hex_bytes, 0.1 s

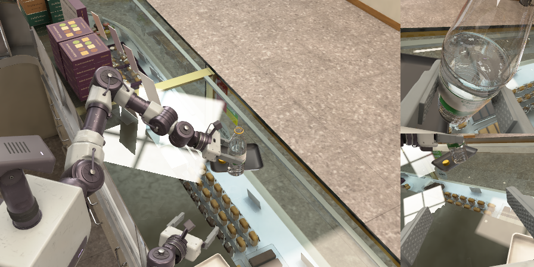R -4 1091 783, 42 37 83, 89 0 -45, 104. L 143 1116 1096, 90 43 -1, -1 1 -100, 60. Camera 1224, 0 68 73, 100 0 0

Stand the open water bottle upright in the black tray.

8008008008008008000008297278688977F57B472C
